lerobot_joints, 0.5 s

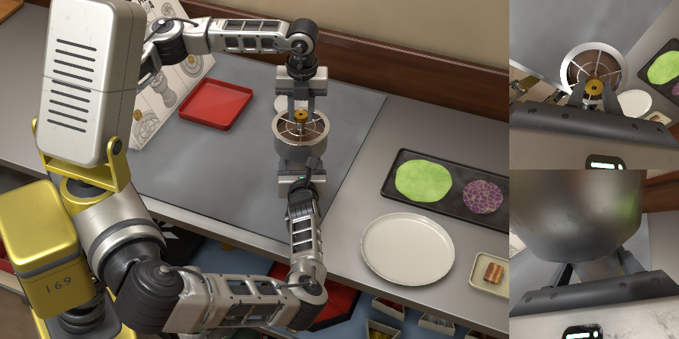R joints 58 10 -87 67 -138 -5 19, 552 158 82, 47 87 -17, 88 -47 0, 74. L joints 101 25 -93 66 -82 95 99, 551 157 228, 0 0 -100, 84 -54 0, 30. Torso joints 422. Base. Camera -73 -859 1250, 31 63 -71, 88 -47 -3
{"right_j1.pos": 57.9, "right_j2.pos": 9.8, "right_j3.pos": -87.1, "right_j4.pos": 67.2, "right_j5.pos": -137.8, "right_j6.pos": -4.5, "right_j7.pos": 19.0, "right_grip.pos": 68, "left_j1.pos": 100.8, "left_j2.pos": 25.1, "left_j3.pos": -93.2, "left_j4.pos": 66.3, "left_j5.pos": -81.6, "left_j6.pos": 95.4, "left_j7.pos": 98.6, "left_grip.pos": 27, "t1.pos": 422.5, "forward.pos": 0.0, "left.pos": 0.0, "turn_left.pos": 0.0}

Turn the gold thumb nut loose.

{"right_j1.pos": 57.8, "right_j2.pos": 9.6, "right_j3.pos": -87.2, "right_j4.pos": 66.7, "right_j5.pos": -137.8, "right_j6.pos": -4.9, "right_j7.pos": 19.0, "right_grip.pos": 59, "left_j1.pos": 102.7, "left_j2.pos": 25.1, "left_j3.pos": -97.0, "left_j4.pos": 66.4, "left_j5.pos": -78.7, "left_j6.pos": 93.2, "left_j7.pos": 160.6, "left_grip.pos": 0, "t1.pos": 424.4, "forward.pos": -0.3, "left.pos": 0.0, "turn_left.pos": 0.0}
